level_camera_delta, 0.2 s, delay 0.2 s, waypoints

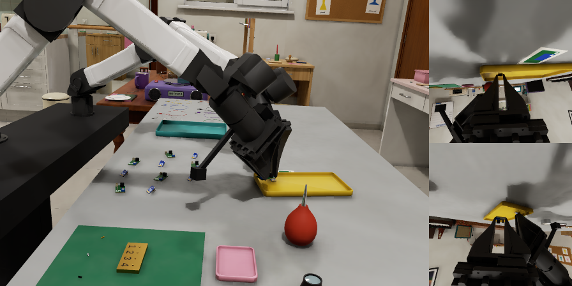R 110 294 744, 61 70 37, -49 -3 87, 19. L 149 331 841, 26 66 -70, 94 -1 34, 11. Camera 353, 2 30 95, 100 -5 0

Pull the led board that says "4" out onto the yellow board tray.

R500500500500500500490 L500504500501500501510
